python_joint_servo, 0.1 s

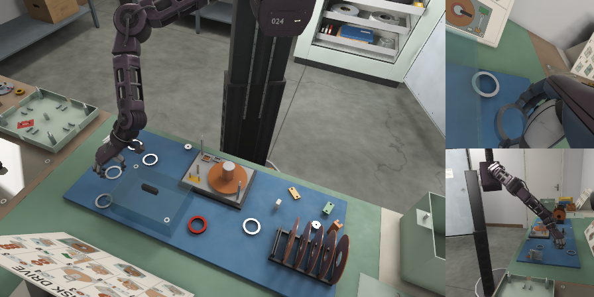R joints 30 73 -75 74 31 -46 112, 361 -566 66, 0 0 -100, 32 -95 0, 46, tips 12 9 105, 17 68 105, 3 67 105, -10 62 102, -23 63 92. Torso joints 869. Base. Camera 944 -337 799, -66 13 -74, 14 99 5
arm.servo_j([0.531, 1.275, -1.316, 1.296, 0.546, -0.800, 1.954])
arm.gripper.move(0.046)
arm.move_thumb(0.012, 0.009, 0.105)
arm.move_index(0.017, 0.068, 0.105)
arm.move_middle(0.003, 0.067, 0.105)
arm.move_ring(-0.010, 0.062, 0.102)
arm.move_little(-0.023, 0.063, 0.092)
torso.move(0.869)
base.move(0.000, 0.000, 0.000)

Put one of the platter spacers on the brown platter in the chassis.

arm.servo_j([0.554, 1.410, -1.290, 1.547, 0.538, -0.878, 1.917])
arm.gripper.move(0.031)
arm.move_thumb(0.013, 0.022, 0.103)
arm.move_index(0.018, 0.059, 0.104)
arm.move_middle(0.004, 0.062, 0.104)
arm.move_little(-0.023, 0.064, 0.092)
